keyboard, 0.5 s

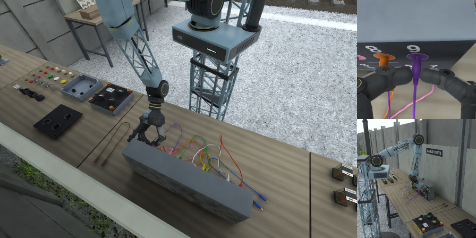R -162 696 399, -18 74 -65, -88 17 43, 9, tips 0 -18 159, 30 108 170, 0 15 161, -30 95 177. Camera 855, -2 78 62, 100 3 0

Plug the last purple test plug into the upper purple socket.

> d1 f1 w1 z4 thumb 0 0 -1 index 0 10 -7 middle 0 1 -1 ring 0 26 -16
